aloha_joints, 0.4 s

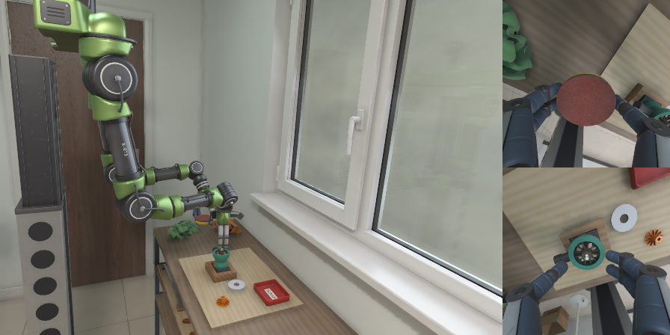R joints -12 4 88 36 -73 115, 502 -66 930, 0 0 -100, -29 -96 0, 56, tips 0 -36 145, 12 36 147, -12 37 147. L joints 0 1 94 37 -79 111, 499 158 942, 0 0 -100, 40 -92 0, 67, tips 0 43 145, 12 -41 147, -12 -41 146. Torso joints 806. Base. Camera 19 -1214 1526, 45 87 -22, 89 -45 6
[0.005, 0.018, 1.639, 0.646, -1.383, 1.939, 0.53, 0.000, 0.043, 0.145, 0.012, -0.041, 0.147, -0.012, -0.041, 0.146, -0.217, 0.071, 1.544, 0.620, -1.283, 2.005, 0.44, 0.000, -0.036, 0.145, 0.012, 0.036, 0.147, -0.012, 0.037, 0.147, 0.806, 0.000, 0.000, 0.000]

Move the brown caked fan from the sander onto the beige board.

[0.005, 0.018, 1.639, 0.646, -1.384, 1.940, 0.41, 0.000, 0.025, 0.142, 0.012, -0.028, 0.145, -0.012, -0.028, 0.145, -0.221, 0.079, 1.487, 0.628, -1.239, 1.978, 0.30, 0.000, -0.025, 0.145, 0.012, 0.026, 0.147, -0.012, 0.027, 0.147, 0.806, 0.000, 0.000, 0.000]
